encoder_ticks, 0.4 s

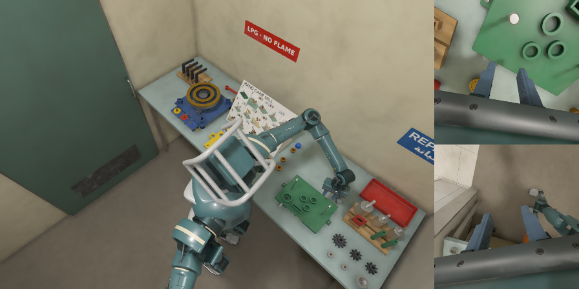R joints 118 71 -101 102 -78 103 103, 415 -380 1173, 0 0 -100, -94 -33 0, 46. L joints 96 67 -114 101 -92 71 -53, 437 369 955, 1 1 -100, -100 -6 -1, 35. Torso joints 479. Base. Camera 228 -333 2153, -31 46 -83, 85 53 -2
3392,2856,901,3213,1162,3224,3218,46,3138,2813,751,3195,1003,2855,1446,35,479,0,0,2048

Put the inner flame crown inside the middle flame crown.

3392,2856,901,3213,1162,3224,3217,46,3063,2784,766,2961,1063,2805,1230,72,479,0,0,2048
